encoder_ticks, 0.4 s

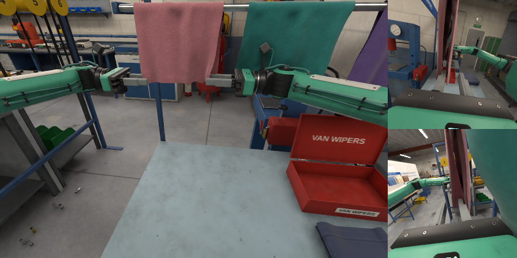R joints 106 30 -102 79 16 43 87, 683 39 439, -1 100 1, 100 1 1, 30. L joints 114 51 -117 74 18 71 85, 680 240 430, 1 -100 1, -100 -1 -1, 30. Torso joints 609. Base. Head 8 32. Camera 145 14 602, 84 12 -53, 14 -99 0
3250,2385,892,2945,2228,2534,3043,30,3344,2626,715,2887,2254,2854,3018,30,609,0,0,2048,2139,2412

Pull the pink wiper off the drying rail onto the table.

3250,2380,893,2942,2228,2530,3043,30,3345,2626,717,2894,2254,2846,3018,30,609,0,0,2048,2139,2412
